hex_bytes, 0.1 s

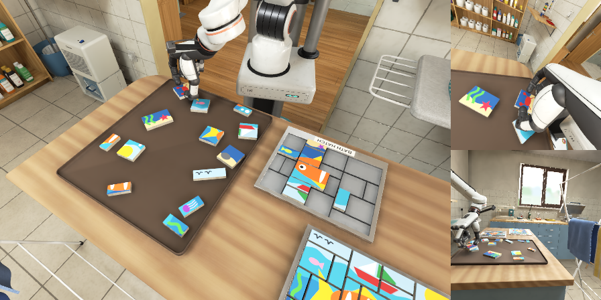R -135 481 627, -16 98 -9, -52 -1 85, 28, tips 23 32 157, 24 99 156, 9 63 89, -14 60 80, -31 59 73. Base. Camera 526, 0 78 63, 100 0 0

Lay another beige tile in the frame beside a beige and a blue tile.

7826DE7E381F7F879FE7A800800800800800800800800800800800800800800800800800800
